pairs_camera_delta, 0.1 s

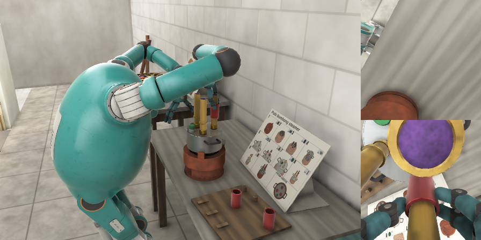R 150 -68 1372, 27 91 32, 19 -38 91, 31, tips 0 -24 146, 12 24 146, -12 24 147. L 0 -15 1611, 1 92 39, 67 -30 68, 126, tips 0 95 132, 12 -93 134, -12 -93 134. Base. Camera 769, -2 -93 -37

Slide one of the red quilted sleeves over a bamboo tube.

R: position x=-1 y=+0 z=+0 grip=-14 thumb thumb_x=+0 thumb_y=+8 thumb_z=-2 index index_x=+0 index_y=-7 index_z=-2 middle middle_x=+0 middle_y=-7 middle_z=-2 | L: position x=+0 y=+0 z=+0 thumb thumb_x=+0 thumb_y=+1 thumb_z=-1 index index_x=+0 index_y=-1 index_z=+0 middle middle_x=+0 middle_y=-1 middle_z=+0 | base forward=+0 left=+0 turn_left=+0.0
